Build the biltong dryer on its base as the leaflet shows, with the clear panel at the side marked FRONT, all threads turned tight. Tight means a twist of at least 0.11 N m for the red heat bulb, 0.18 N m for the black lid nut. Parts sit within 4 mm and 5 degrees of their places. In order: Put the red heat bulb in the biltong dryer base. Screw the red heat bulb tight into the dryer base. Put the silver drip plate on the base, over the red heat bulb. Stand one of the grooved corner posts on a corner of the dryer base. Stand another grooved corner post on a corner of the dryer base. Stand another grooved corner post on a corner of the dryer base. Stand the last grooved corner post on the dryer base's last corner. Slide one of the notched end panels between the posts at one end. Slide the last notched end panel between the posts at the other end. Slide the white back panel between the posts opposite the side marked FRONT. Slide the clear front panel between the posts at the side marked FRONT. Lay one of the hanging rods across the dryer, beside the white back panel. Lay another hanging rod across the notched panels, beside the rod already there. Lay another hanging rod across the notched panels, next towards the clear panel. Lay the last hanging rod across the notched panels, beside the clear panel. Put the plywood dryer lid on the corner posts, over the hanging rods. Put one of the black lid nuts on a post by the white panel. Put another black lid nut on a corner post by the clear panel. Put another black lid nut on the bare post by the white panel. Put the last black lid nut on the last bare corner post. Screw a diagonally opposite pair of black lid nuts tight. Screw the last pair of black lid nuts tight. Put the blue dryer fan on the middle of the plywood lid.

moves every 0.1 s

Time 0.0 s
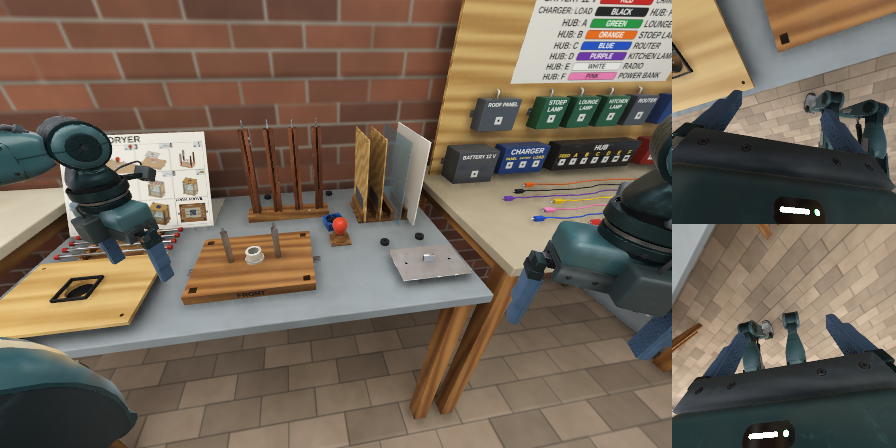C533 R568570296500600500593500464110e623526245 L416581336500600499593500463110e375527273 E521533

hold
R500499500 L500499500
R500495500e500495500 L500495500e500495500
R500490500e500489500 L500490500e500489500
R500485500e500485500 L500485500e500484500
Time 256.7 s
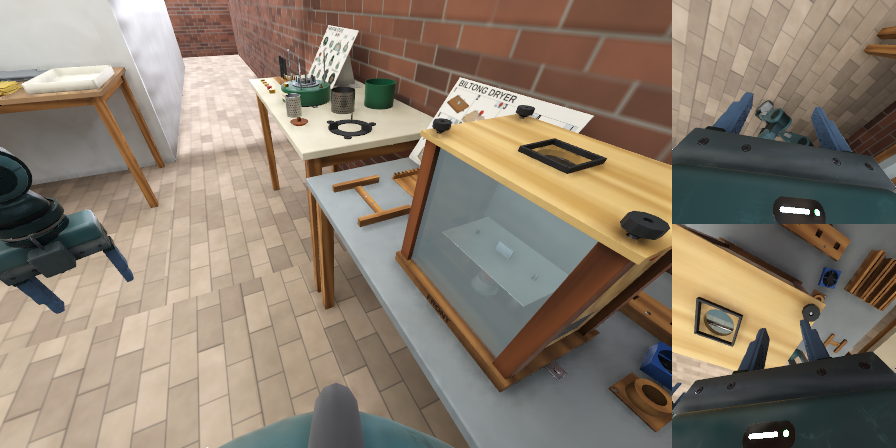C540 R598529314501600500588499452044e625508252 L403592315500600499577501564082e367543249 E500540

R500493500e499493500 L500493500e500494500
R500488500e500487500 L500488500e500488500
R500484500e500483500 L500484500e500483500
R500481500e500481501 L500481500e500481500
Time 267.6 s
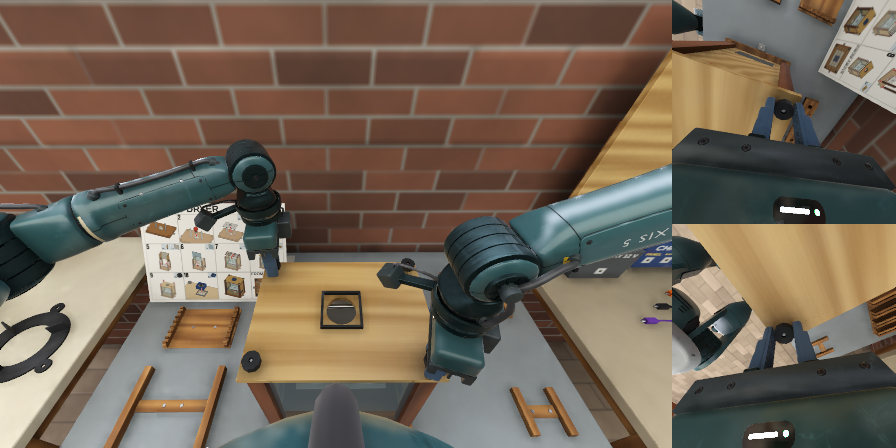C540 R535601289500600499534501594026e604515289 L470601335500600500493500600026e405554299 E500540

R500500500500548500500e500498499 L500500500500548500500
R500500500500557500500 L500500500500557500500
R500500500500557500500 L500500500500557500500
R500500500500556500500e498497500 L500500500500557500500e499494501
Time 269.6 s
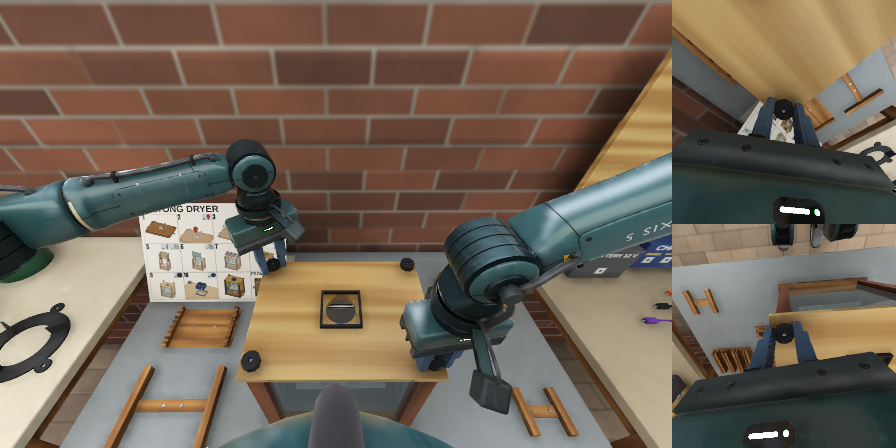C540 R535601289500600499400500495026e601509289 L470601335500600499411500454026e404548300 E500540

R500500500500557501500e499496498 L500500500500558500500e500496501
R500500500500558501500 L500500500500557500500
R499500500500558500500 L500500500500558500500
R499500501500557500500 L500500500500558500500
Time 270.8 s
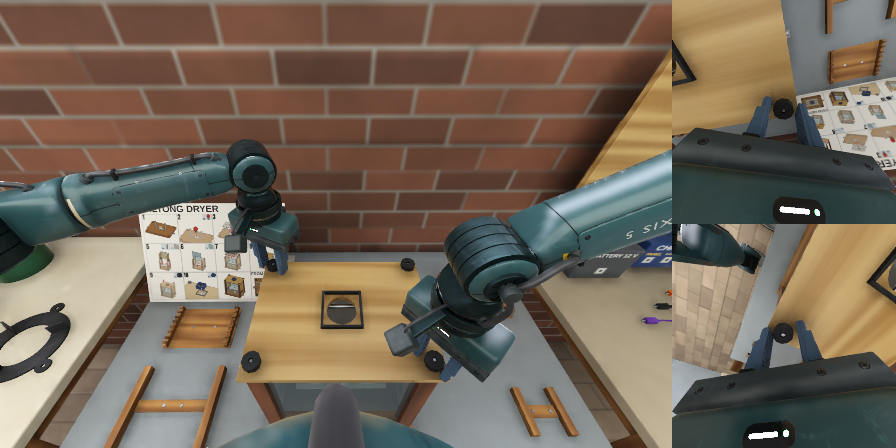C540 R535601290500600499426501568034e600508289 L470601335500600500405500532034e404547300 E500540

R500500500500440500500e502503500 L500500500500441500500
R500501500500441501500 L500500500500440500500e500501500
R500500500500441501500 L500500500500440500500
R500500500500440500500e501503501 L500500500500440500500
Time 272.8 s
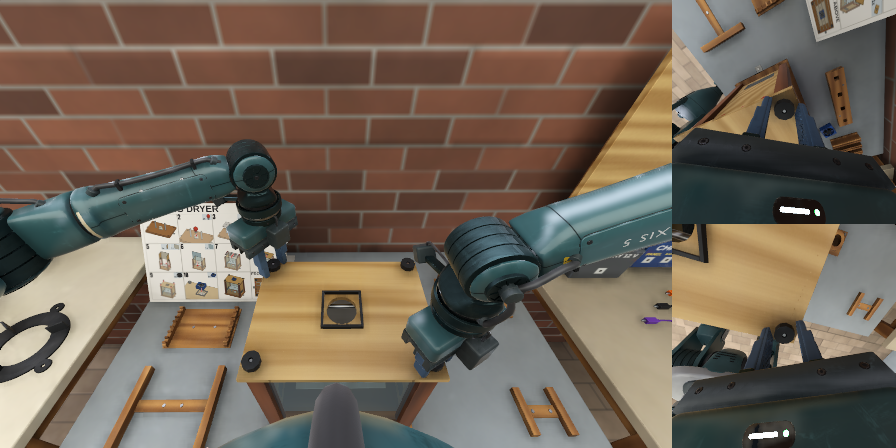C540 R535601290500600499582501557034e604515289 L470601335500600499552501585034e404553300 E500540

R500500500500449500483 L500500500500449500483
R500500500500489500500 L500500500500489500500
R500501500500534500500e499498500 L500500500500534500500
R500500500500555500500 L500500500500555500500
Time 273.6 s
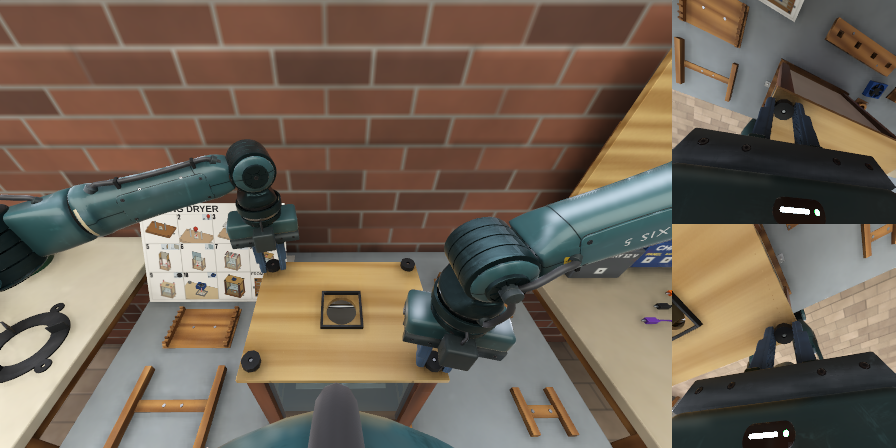C540 R535601290500600499595500469024e603514289 L470601335500600499599500510026e404551300 E500540

R500500500500558500500e498497500 L500500500500558500500
R500500500500559500500 L500500500500559500500
R500500500500559500500e499496499 L500500500500559500500
R499500500500558500500 L500500500500558500500
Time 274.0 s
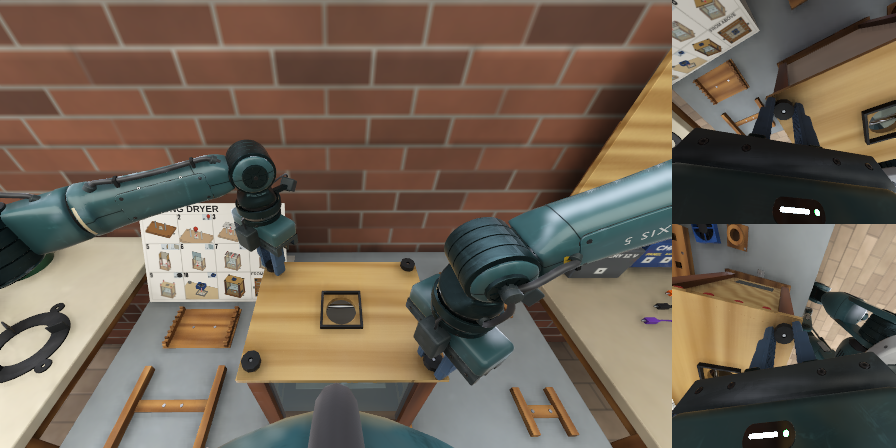C540 R535601290500600499536499407024e603512289 L470601335500600500571500430026e404550300 E500540

R499500500500558500500 L499500500500558500500e499495500
R500500500500558500500 L500500500500558500500
R500500500500558501500e499496498 L500500500500558500500
R500500500500558501500 L500500500500558501500
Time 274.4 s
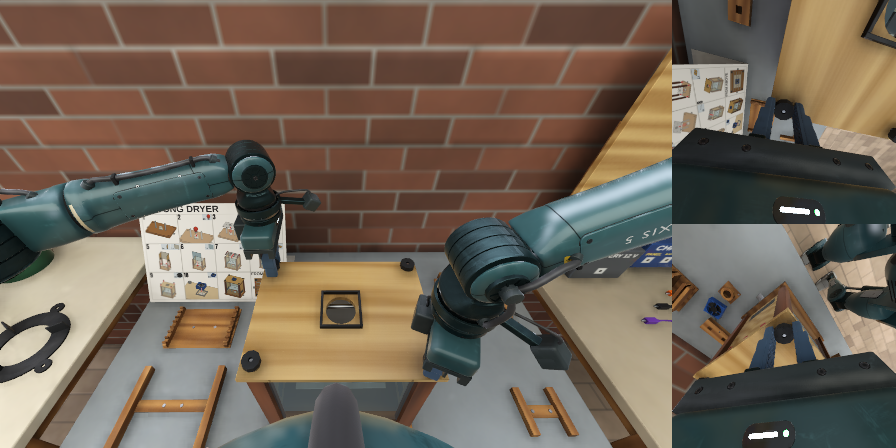C540 R535601290500600499452499412024e602511289 L470601335501600499492500400026e404549300 E500540

R500500500500558500500 L500500500500558501500
R499500500500559500500e498497500 L500500500500559500500e500496500
R499500500500558500500 L499500500500558500500
R500500500500558500500e498496500 L499500500500558500500
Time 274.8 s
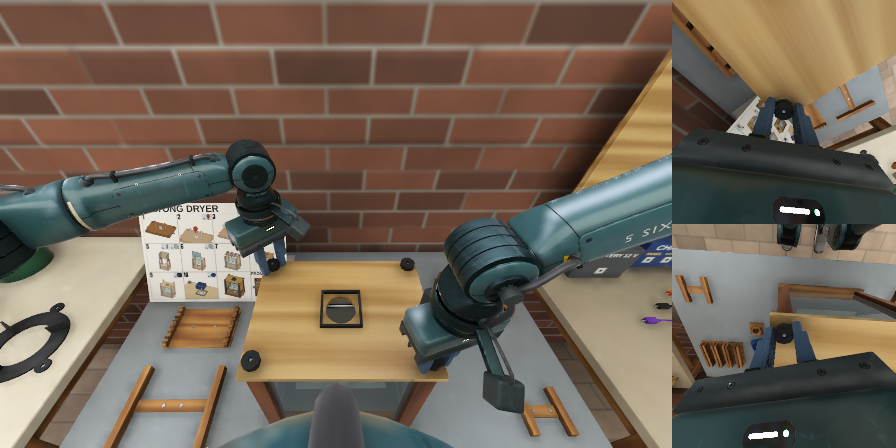C540 R535601289500600499402500481024e601510289 L470601335500600500418500443026e404548300 E500540

R500500500500558501500 L500500500500558500500
R500500500500558501500e499495498 L500500500500558500500
R500500500500558500500 L500500500500558500500
R499500501500558500500 L500500500500558500500e501495501
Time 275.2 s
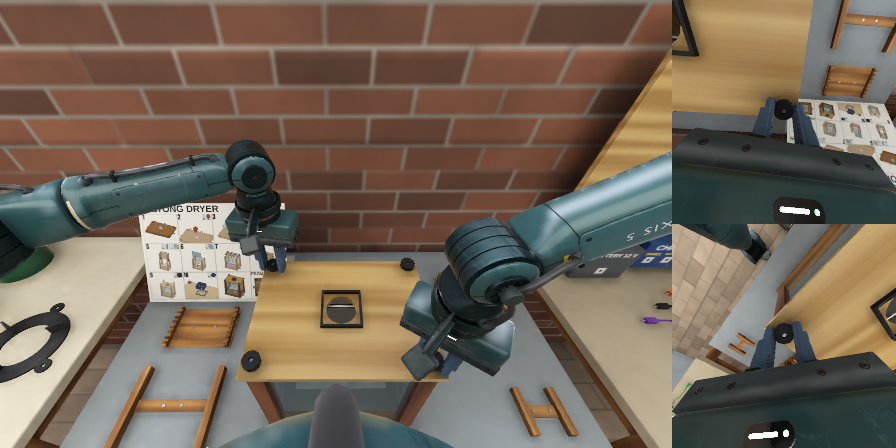C540 R535601289500600499416500555024e600508289 L470601335500600500401501516026e403547300 E500540

R499500501500554500500 L500500500500554500500
R500500500500534500500 L500500500500534501500
R500500500500512501500 L500500500500512501500
hold
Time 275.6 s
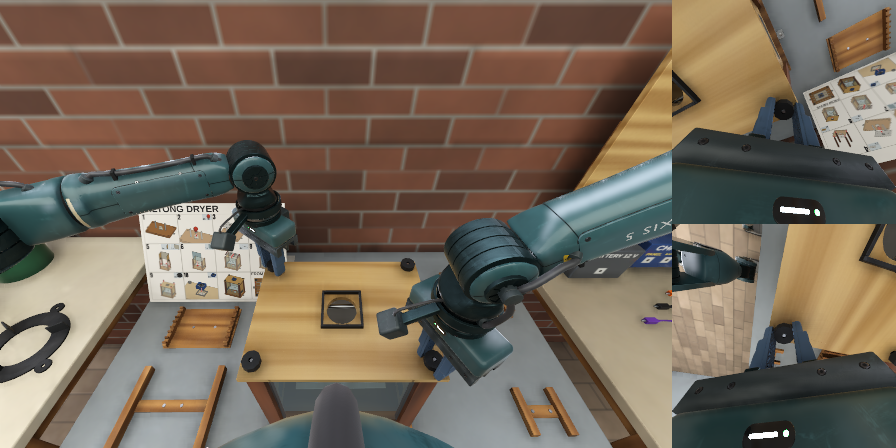C540 R535602289500600499455501589024e600508289 L470601335500600499422501563026e404546300 E500540

L499500500500500500500
R500500500500500500500
hold
R500500500500493500510 L500500500500493500510
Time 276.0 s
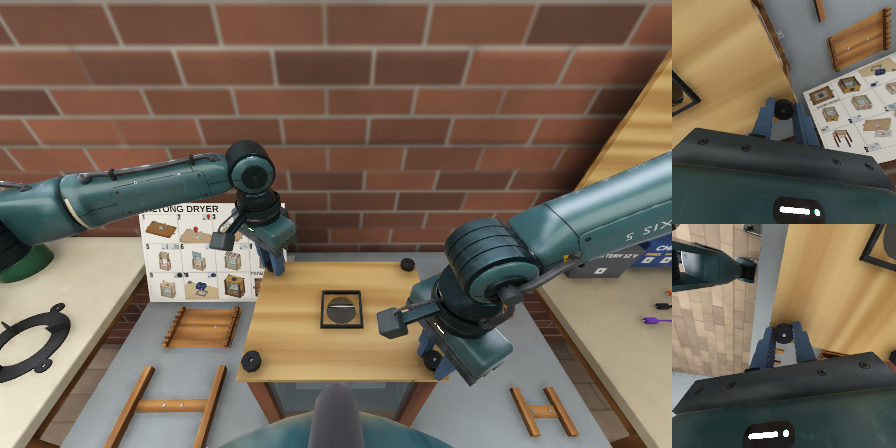C540 R535602289500600499454501589024e600508289 L470601335501600499422501562026e403546300 E500540

R500500500500470500500e500501500 L500500500500470501509
R500500500500450500500 L500500500500450501500
R500500500500442500500e502503500 L500500500500442500500
R500500500500440500500 L500500500500440500500
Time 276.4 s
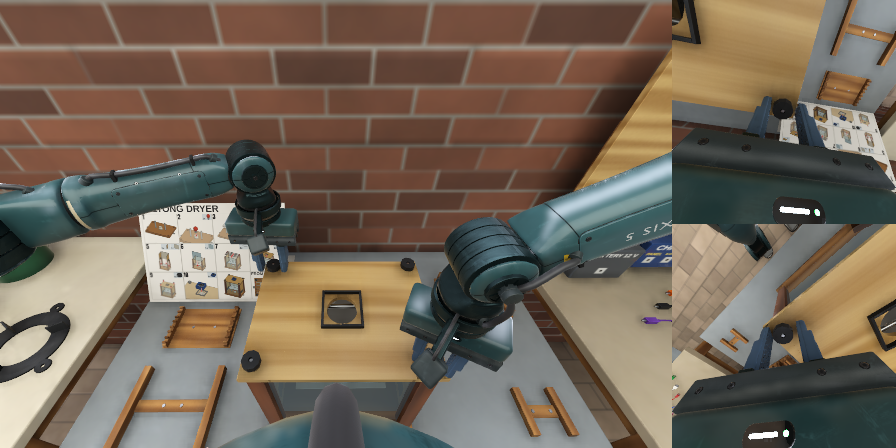C540 R535601289500600499406500535034e600509289 L470601335500600499400500494035e403547300 E500540

R500500500500441500500e502503501 L500500500500441500500e500500500
R500500500500441500500 L501500500500441500500
R500500500500441500500e502504501 L500500500500441500500
R500500500500440500500e502502500 L500501500500440500500
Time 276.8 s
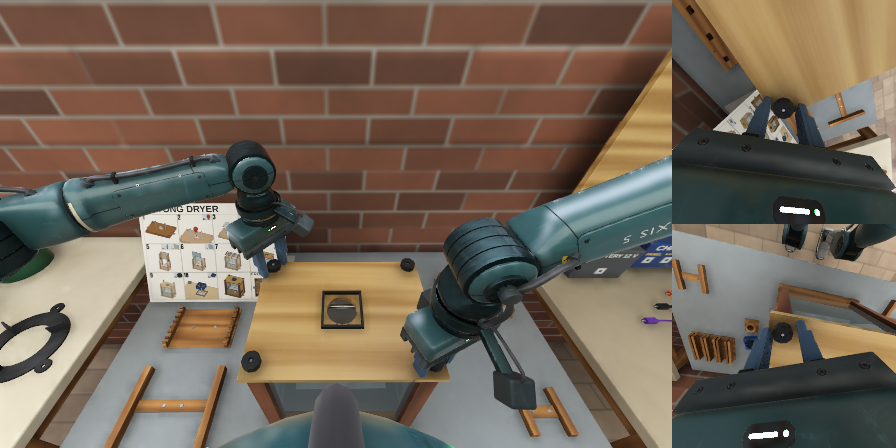C540 R535602289500600499414500448034e601511289 L470602335500600500443500418035e404548300 E500540

R500500500500441501500 L500500500500441500500
R500500500500441501500e502502499 L500500500500441500500
R500500500500440500500 L500500500500440500500
R500500500501440500500 L500500500500440500500e500500500
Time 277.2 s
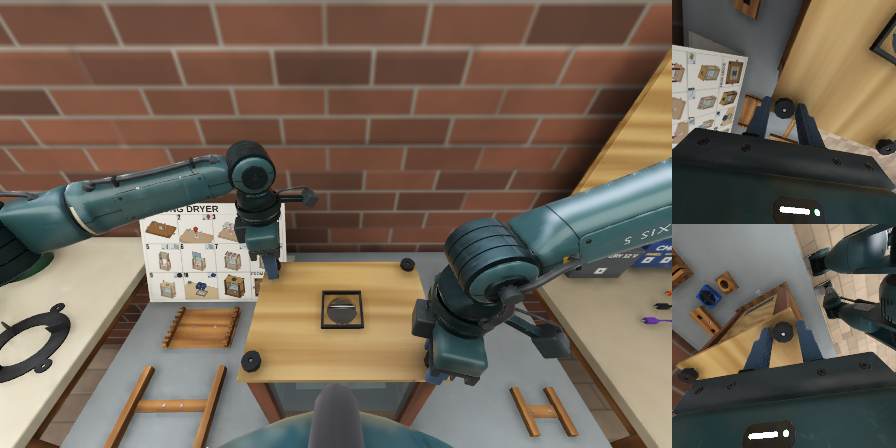C540 R535602289500600499476499403034e602512289 L470602335500600500518500402035e404550300 E500540

R500500501500441500500 L500500500500441500500
R501500500500441500500e500503500 L500500500500441500500
R500500500500441500500 L500500500499441500500
R500500500500440500500e500501500 L500500500500440500500
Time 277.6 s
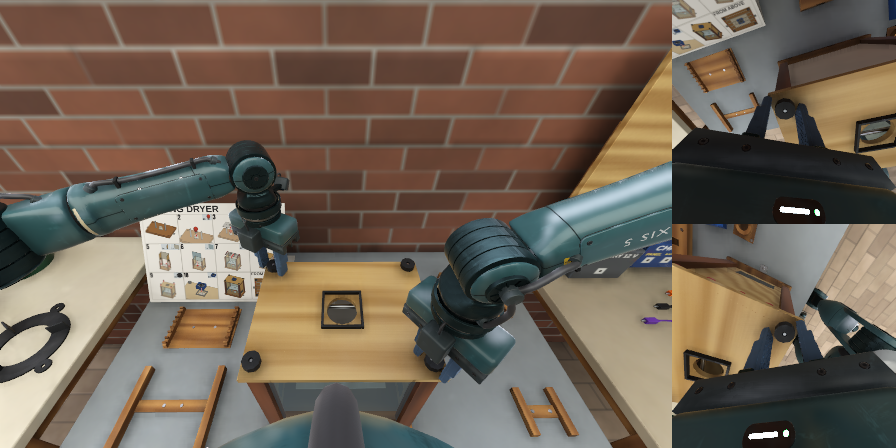C540 R535602290500600499561500421034e603513289 L470602335500600499588500452035e404551300 E500540

R500500500500441500500 L500500500500441500500
R500500500500441500500 L500500500500441500500e500501500
R500500500500441500500 L500500500500441500500
R500500500500440500500e500501500 L500500500500440500500
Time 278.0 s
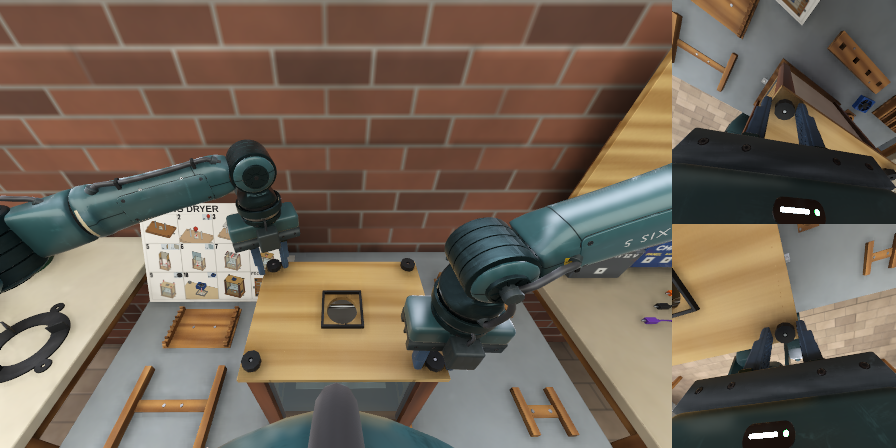C540 R535601290500600499600501509034e604514289 L470601335500600499587500549035e404552300 E500540

R500500500500440500500 L500500500500440500500
R500500500500441500500e500500500 L500500500500441500500
R500501500500441500500 L500500500500441500500
R500500500500455500482 L500500500500455500482
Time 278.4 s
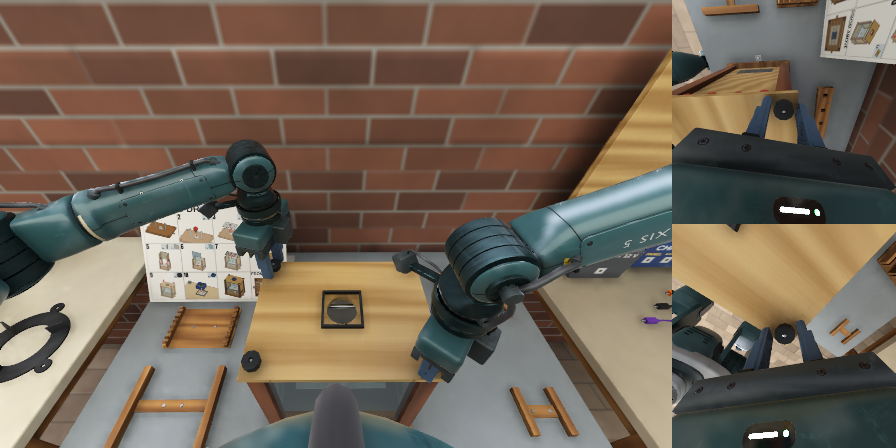C540 R535602289500600499557501582034e604515289 L470601335500600499519501598035e405554299 E500540

R500500500500499500500 L500501500500499500500e499498500
R500500500500540500500e498497500 L500500500500539500500e499494500
R500500500500556500500 L500500500500556500500
R500500500500558500500 L500500500500559500500
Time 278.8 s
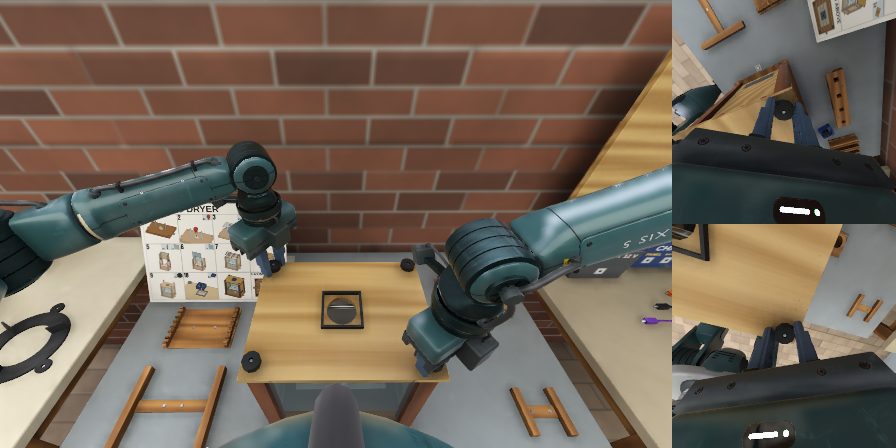C540 R535602290500600499591501540025e604515289 L470602335500600499567501574025e405553300 E500540

R500500500500558500500e497498500 L500500500500558500500
R500500500500559500500 L500500500500559500500
R500500500500558500500e498496500 L499500500500559500500e497494501
R500500500500558500500 L500500499500558500500
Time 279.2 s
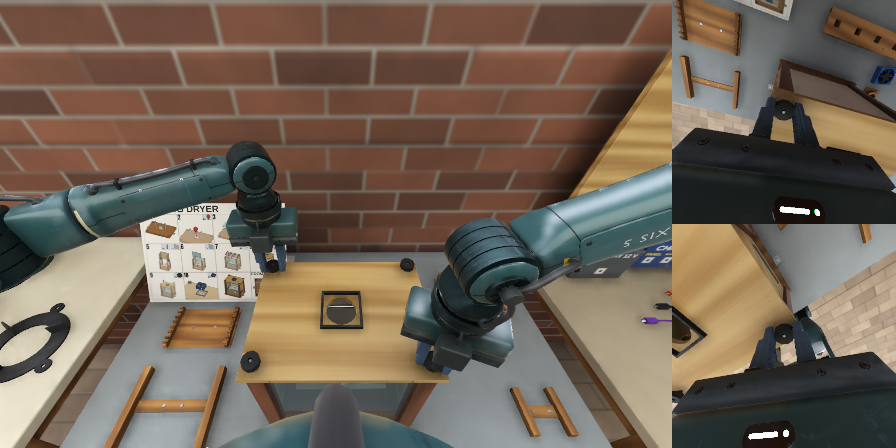C540 R535602290500600499589500455025e603514289 L470602335500600500600500495025e404552300 E500540

R500500499500558500500e498497500 L500500499500558500500
R500500500500558500500 L500500500500558500500
R500500500499558500500e499497499 L500500500500558500500
R500500500499558500500 L500500500500558500500
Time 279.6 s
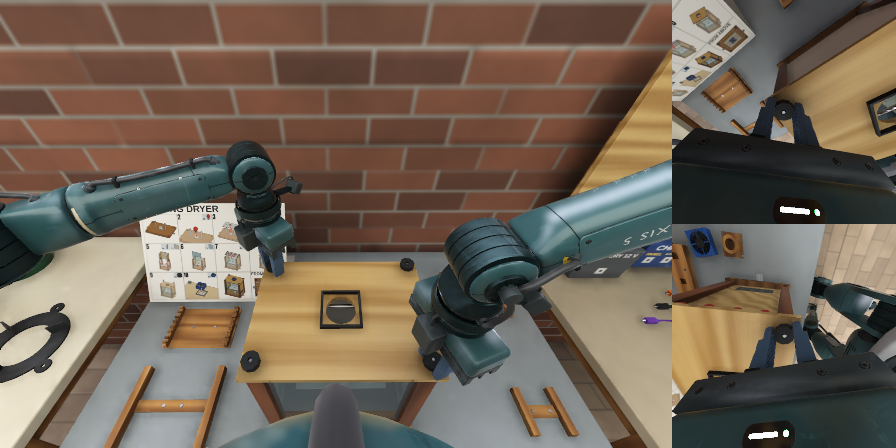C540 R535602290500600499534499406025e602512289 L470602335500600500569500427025e404550300 E500540

R499500499500559500500 L500500500500559500500e501496501
R499500500500558500500 L500500500500558501500
R500500500500558500500e499497499 L499500500500558501500
R500500500500558500500 L499500500500558500500
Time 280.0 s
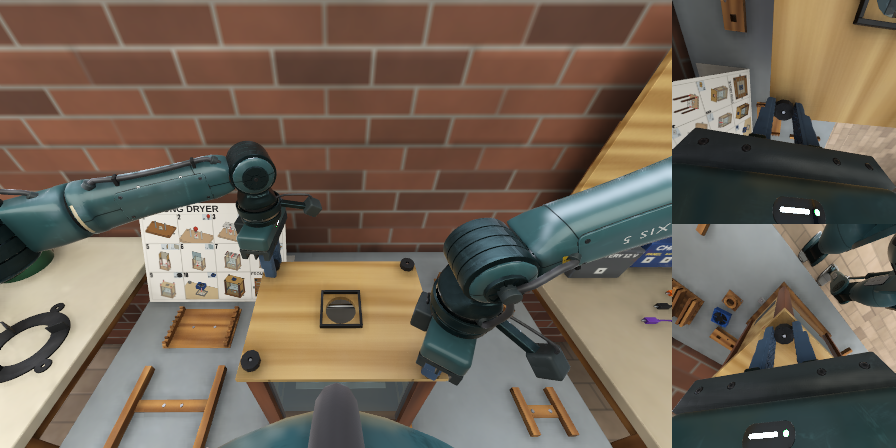C540 R535601290500600499439499420025e602511289 L470602335500600500477500403025e404549300 E500540

R500500500500559500500e499496499 L499500500499558500500e500495500
R500500500500558500500 L500500500499558501500
R500500500500558500500 L500500500500558501500
R500500500500558500500e498496499 L500500500500558500500
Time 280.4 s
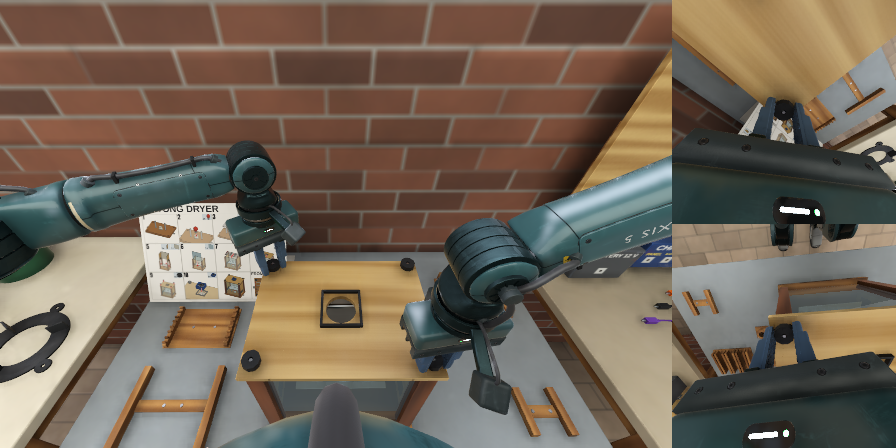C540 R535602289500600499401500485025e601510289 L470602335500600499416500446025e404548300 E500540

R499500500500559500500 L500500500500559500500
R499500501500558500500 L500500500500559500500e501495501
R500500501500558500500 L500500500500558500500
R500500501500551500500 L500500500500550500500
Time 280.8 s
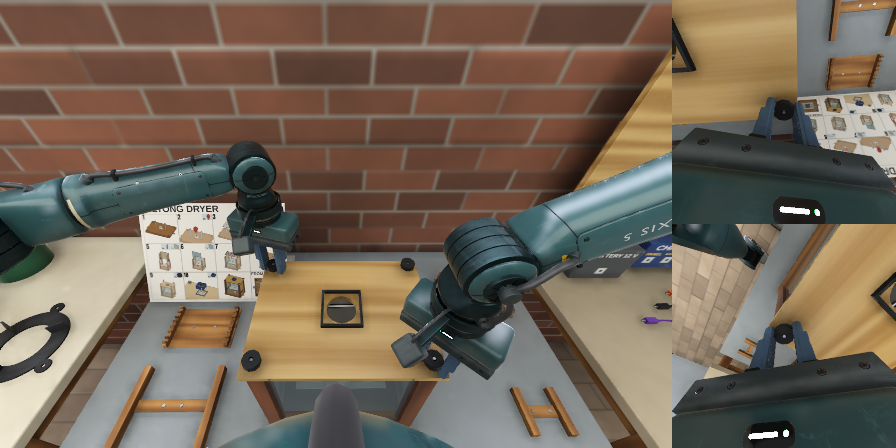C540 R535602290500600499425501566025e600509289 L470602335500600499405500530025e404547300 E500540

R500500500500530500500e498496499 L500500500500529500500
L500500500500510500500
hold
hold
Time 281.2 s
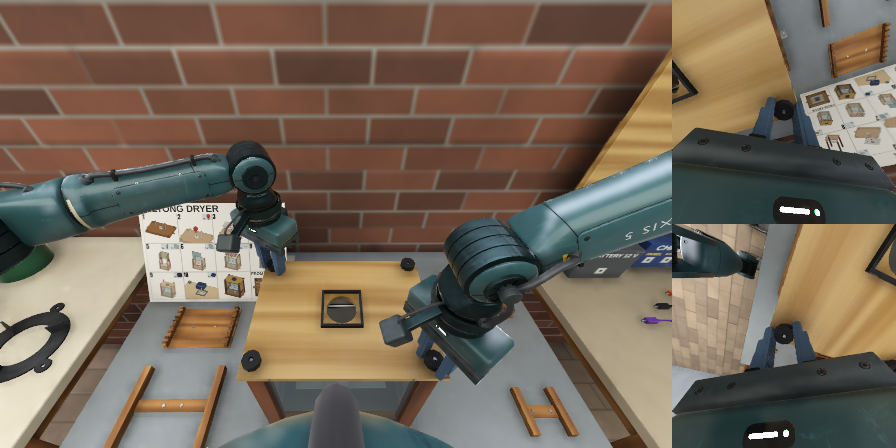C540 R535602290500600499445501584025e600508289 L470602335500600499416501554025e404547300 E500540

R500500500500475500510 L500500500500475500510
R500500500500450500500 L499500500500450500509
R500500500500441500500e502504501 L499500500500441500500e500499499
R500500500500440500500 L500500500500440500500
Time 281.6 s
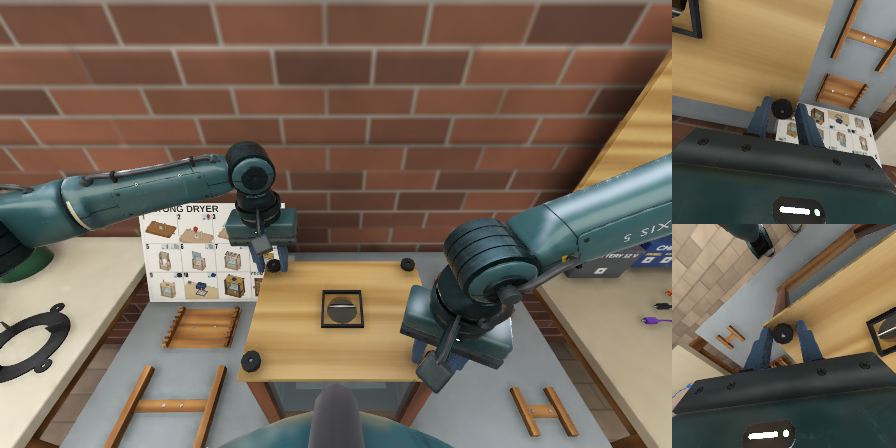C540 R535602289500600499404500528035e601509289 L470602335500600500401500487034e403547300 E500540

R500500500500440500500e501502500 L500499500500440500500
R500500500500441500500 L500500500499441500500
R500500500500441500500e502502500 L500500500500441500500
R500500500500441501500 L501500500500440500500
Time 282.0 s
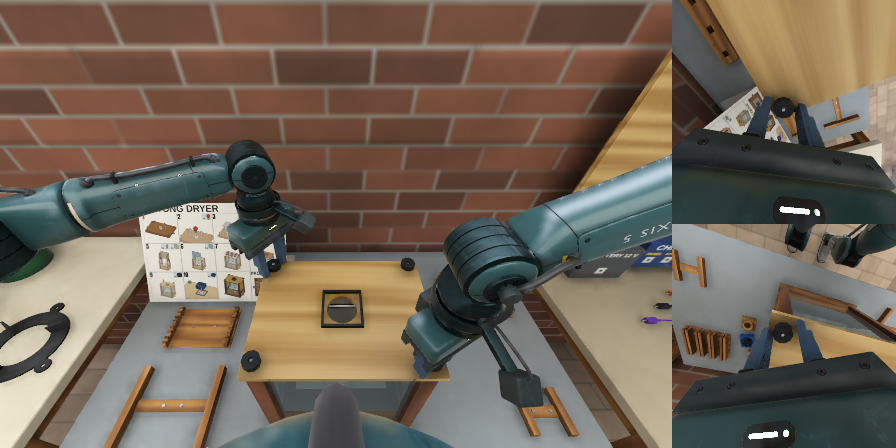C540 R535601290500600499418500442035e601510289 L470601335500600500449500414034e404548300 E500540

R500500500500441501500e502502500 L500500500500441500500e500500501
R500500500500441500500 L500500500500441500500
R500500500500440500500 L500500500500440500500
R500500500500441500500e501502500 L500501500499441500500
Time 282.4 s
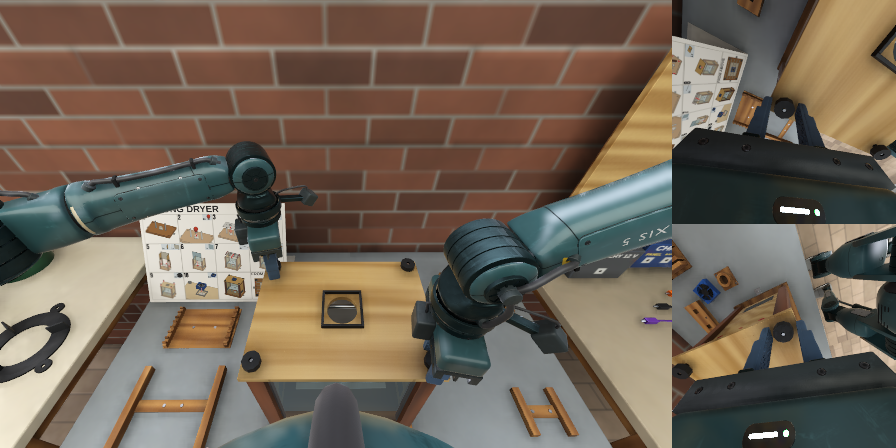C540 R535602290500600499494499400035e602512289 L470602335500600500536500407034e404550300 E500540

R501500500500441500500 L500500500500441500500
R500500500500441500500e501502500 L500500500500441500500e500501500
R500501500500440500500 L500500500500440500500
R500500500500440500500e501501500 L500500500500441500500
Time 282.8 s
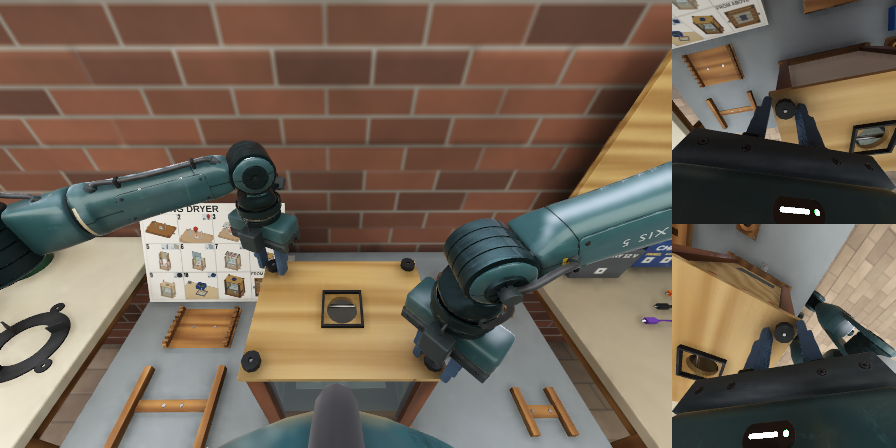C540 R535602290500600499566499425035e603513289 L470602335500600500591500459034e404551300 E500540

R500500500500441500500 L500500500500441500500
R500500500500441500500e501501500 L500500500500441500500
R500500500500440500500 L500500500500440500500e501503500
R500500500500441500500 L500500500500441500500
